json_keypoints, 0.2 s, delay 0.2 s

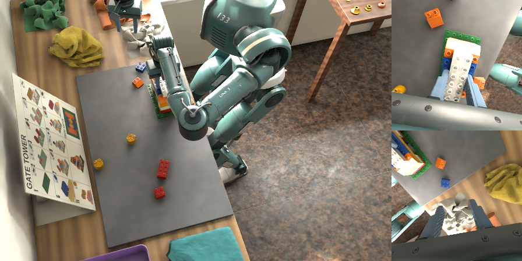R 382 -161 214, 2 1 -100, 89 -45 1, 50. L 320 43 112, 0 0 -100, -100 6 0, 32. Base. Camera 626 932 1373, -23 -45 -86, -92 38 5
{"right": {"points": [380.2, -161.2, 334.5, 350.8, -145.0, 214.1, 413.1, -176.1, 214.9]}, "left": {"points": [319.8, 42.9, 232.0, 294.3, 44.1, 112.0, 345.7, 41.1, 112.1]}, "base": [0.0, 0.0, 0.000]}

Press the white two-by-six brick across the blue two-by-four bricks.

{"right": {"points": [381.7, -161.3, 334.1, 352.1, -145.1, 213.8, 414.4, -176.2, 214.4]}, "left": {"points": [320.6, 41.9, 230.8, 288.8, 44.4, 111.0, 351.2, 40.7, 110.7]}, "base": [-0.1, -0.1, 0.000]}
